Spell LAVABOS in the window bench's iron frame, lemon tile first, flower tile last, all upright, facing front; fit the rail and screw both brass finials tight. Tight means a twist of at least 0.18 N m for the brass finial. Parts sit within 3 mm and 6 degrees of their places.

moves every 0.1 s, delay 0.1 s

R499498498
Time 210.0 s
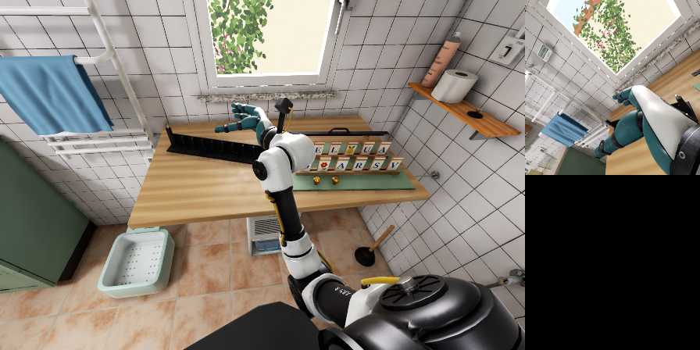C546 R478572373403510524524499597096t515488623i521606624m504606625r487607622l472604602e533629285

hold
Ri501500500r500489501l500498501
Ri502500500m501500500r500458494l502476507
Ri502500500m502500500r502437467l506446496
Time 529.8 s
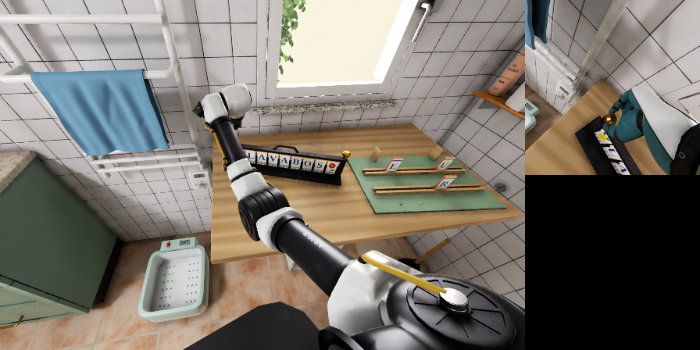C546 R472612404500600500469500595009t515531624i516564625m507545562r490543556l478542551e504595312

R501497499500508500500
R501497499500508500500
R501497499500509500500
R501497499500509500500
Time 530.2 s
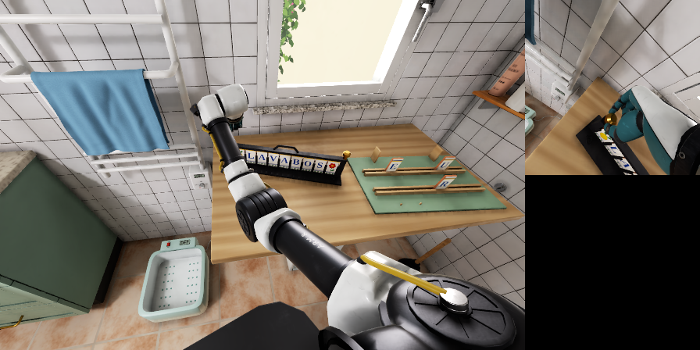C546 R472612404500600500479500598009t513531624i516564625m507545562r490543556l478542551e503595311

R501497499500509499500
R502497499500509499500t507529488
R502497498500509499500
R502497498500507500500
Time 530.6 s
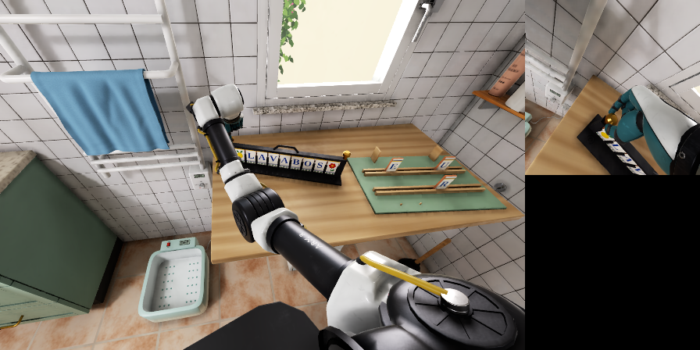C546 R472612404500600500489500599008t512531624i517564625m507545562r490543556l478542551e501594311

R502497498500505500500t509530488
R502497498500504500500
R502497498500504499500
R500498498500499500500
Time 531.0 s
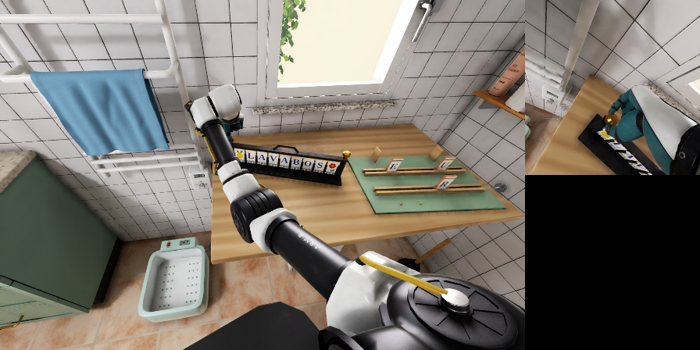C546 R471612404499600500494500600008t511531624i517564625m507545562r490543556l478542551e500594310

Rt512530488
hold
hold
hold
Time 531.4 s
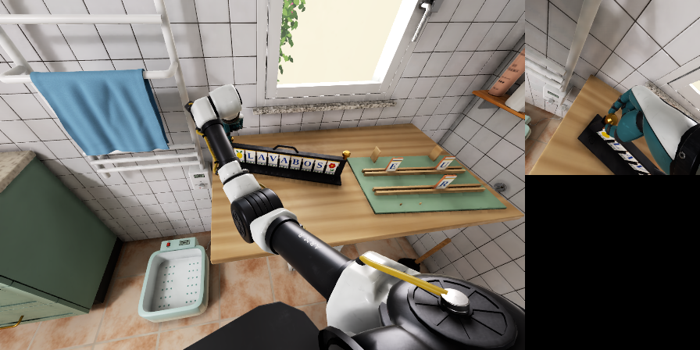C546 R471612404499600500492500600008t512531624i517564625m507545562r490543556l478542551e500594310

R502497498500505500500
R503497498500508500500
R503497498500507499500t513530487i504471487
R502497498500504499500
hold
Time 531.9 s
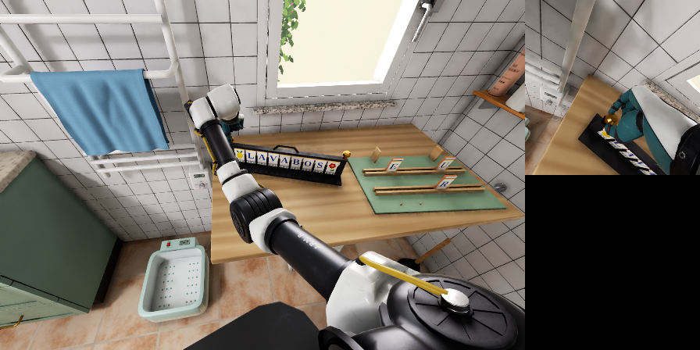C546 R472612404499600500498500600009t512531624i516564625m507545562r490543556l478542551e500593310

hold
R500498498500500500500
hold
Rt514531487i505472488
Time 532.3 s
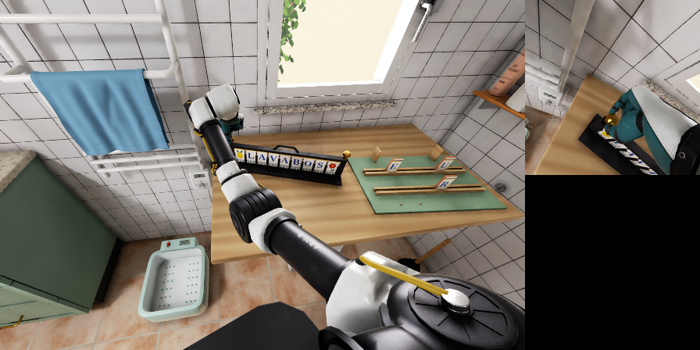C546 R471612404499600500498500600009t512531624i515564625m507545562r490543556l478542551e500593310

hold
R499498498500500500500
hold
hold
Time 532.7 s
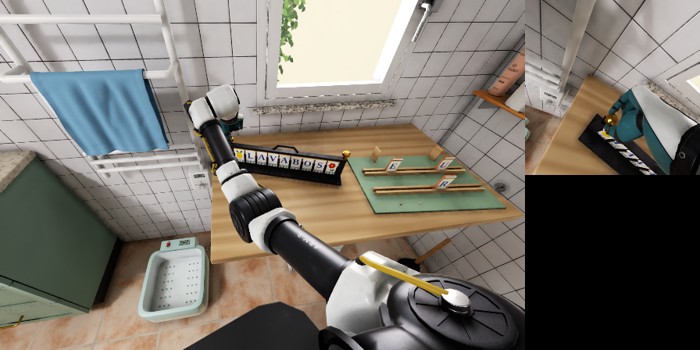C546 R471612404499600500497500600009t513531624i516564625m507545562r490543556l478542551e500593310

hold
Rt508528488
R502498497t492514493i505472487
Rt492502500
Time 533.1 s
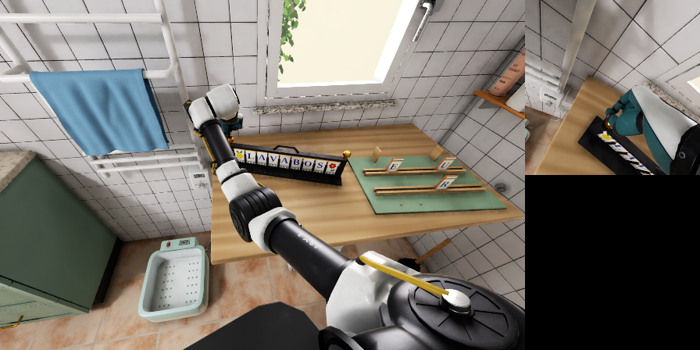C546 R471612404499600500497500600000t526556614i516557623m507545562r490543556l478542551e500593309

hold
Rt495502500i504476489
R502497495500498499500t493494503i502485493m500500502r500499502l500499501
R504496495500494499500t491477507i499502500m500499505r500499503l500499503
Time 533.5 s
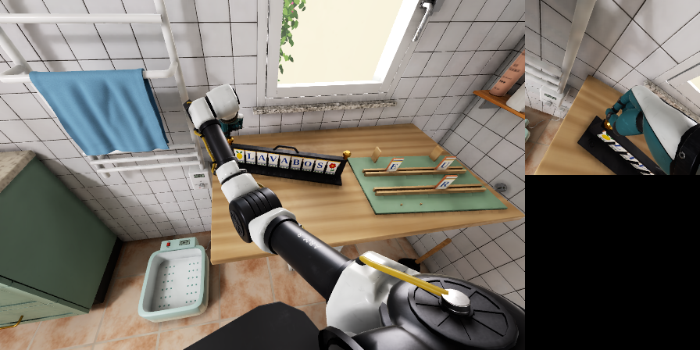C546 R471612404499600501496499600000t526556615i516556624m507545562r490543556l478542551e500593310

R505496495500491499500t490470508i498515502m500499510r500498508l501498506
R505496495500491499500t489466508i498516502m500499506r500499505
R505498495499494499500t487461508
R505499494t485459507m499500502r500500502l500500502
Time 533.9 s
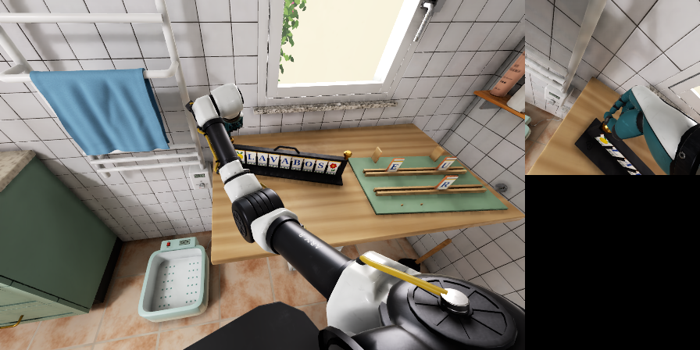C546 R471611404499600501486499599000t527543618i514572626m507543571r490541563l479539557e502594310

Rt484460505i500501500
Rt483468501m500500502r500500502l500500502
Rt496500500i500499500m500500502r500500502
Rt503514501
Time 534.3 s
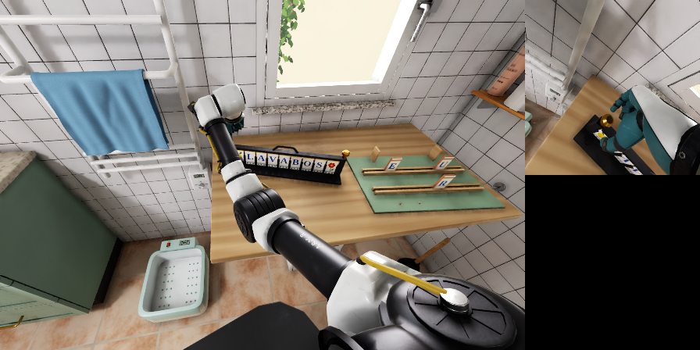C546 R472611404499600500486500599039t509504623i515573626m506543573r490541565l478539559e501594311

Rt505517501r500499501
R496498498t504511500
R496499499
hold
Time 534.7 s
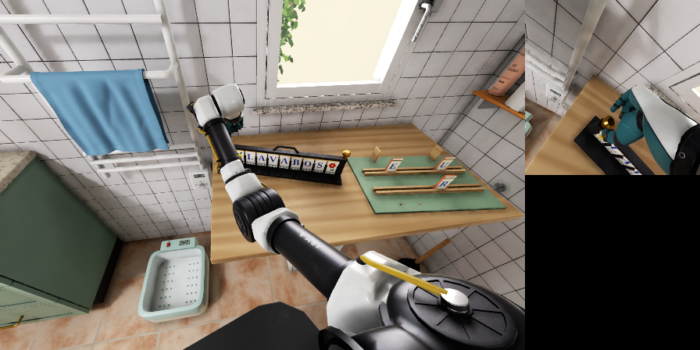C546 R471612404500600500486500599023t514520624i515573626m506543574r490540566l478539559e501594311

R498499499t501502500
hold
Rt501503500
hold
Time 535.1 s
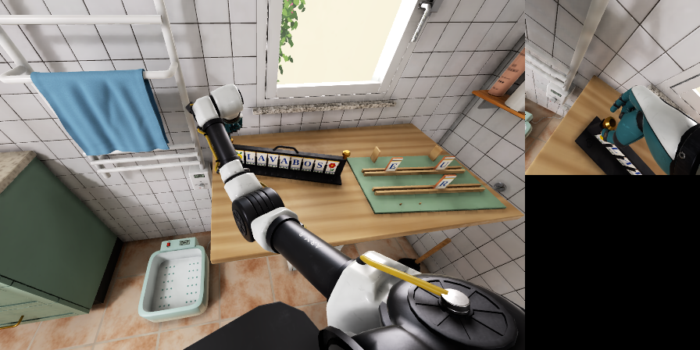C546 R471612404500600500486500599023t514520624i515573626m506543574r490540566l478539559e501594311

R500491498501500501500t502504500
R501473497502500501500
R502459494505500502500t502504500
R504458487510500504500t500503500
R506471481514500506500t499499500
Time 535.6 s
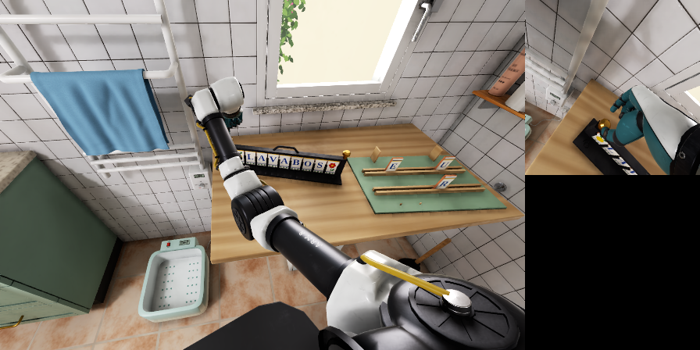C546 R471602403497600504486495599019t516523624i515573626m506543574r490540566l478539559e500594311

R508479478517500507500
R508482479518500507500
R508484479517500507500
R508485479517500507500
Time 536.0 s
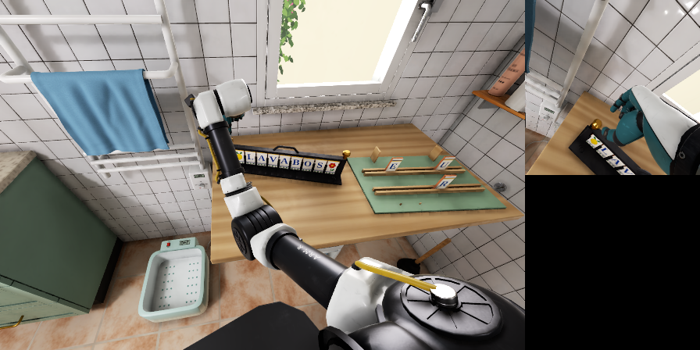C546 R474594397488596526487473595021t515522625i515573626m506543574r490540566l478539559e501606301

R508485479517500507500
R507486481515500506500
R504491489508500504500
R501496495
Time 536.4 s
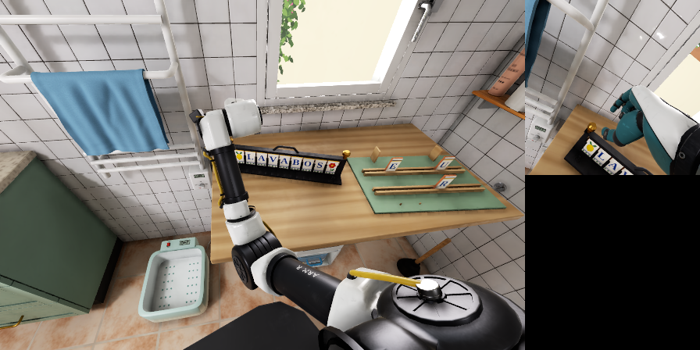C546 R477588391480587545491452587021t515522625i515573626m506543574r490540566l478539559e501614292

hold
R499499499500500500500
hold
R501498498t500498500i500502500
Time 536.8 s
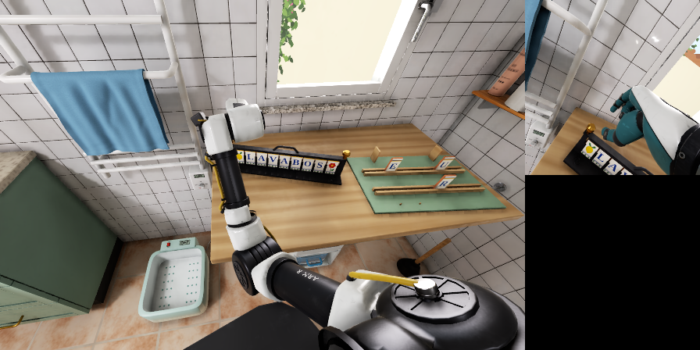C546 R477588390479587546491452587021t515522625i515573626m506543574r490540566l478539559e501614292

R516500498498503500500
R537502498494507499500t500498500i500501500
R552504498492510499500
R556504498491510499500
